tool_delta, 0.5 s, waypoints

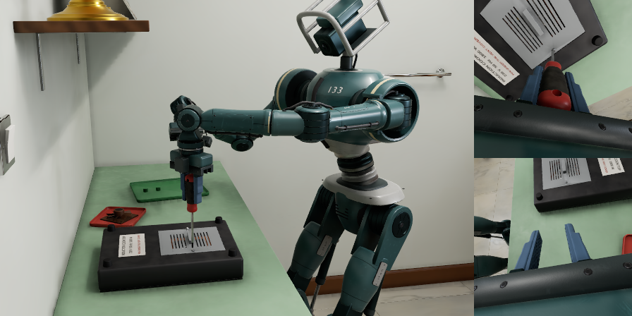R -159 428 1735, 20 65 -74, -97 -1 -26, 36. L -120 445 1332, -1 100 0, 78 1 -63, 31. Base. Camera 659, 0 25 97, 100 1 0

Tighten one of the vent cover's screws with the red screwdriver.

R500500500 L499499500500499367469 B500500500
